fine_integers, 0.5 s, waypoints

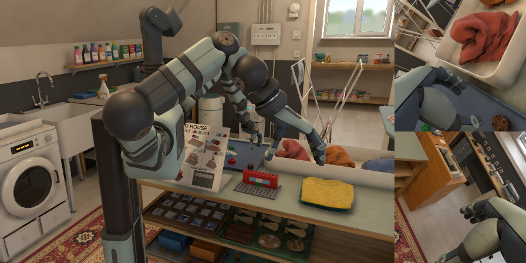R 435 -356 442, 0 0 -100, 100 0 0, 81, tips 13 -10 103, 18 89 104, 3 90 105, -11 90 102. L 419 527 127, 0 -2 -100, -62 -78 1, 44, tips 12 -11 104, 20 -67 105, 6 -68 105, -8 -34 56. Base. Camera 311 -975 701, -12 94 -31, 99 12 -2
43483,-35580,44177,-22199,-22213,23,8060,1255,-1036,10329,1775,8899,10427,331,8962,10528,-1054,8989,10218,41868,52703,12667,29514,-10290,40,4407,1228,-1088,10405,1973,-6747,10499,573,-6763,10476,-815,-3410,5558,0,0,0

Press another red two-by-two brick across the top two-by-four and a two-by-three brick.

43505,-35558,44172,-22200,-22208,41,8060,1251,-1032,10330,1776,8897,10428,329,8961,10529,-1056,8988,10219,32853,58152,9718,28740,-12410,-128,4448,1212,-1099,10406,1967,-6763,10496,577,-6857,10470,-816,-3410,5569,-15,5,-1
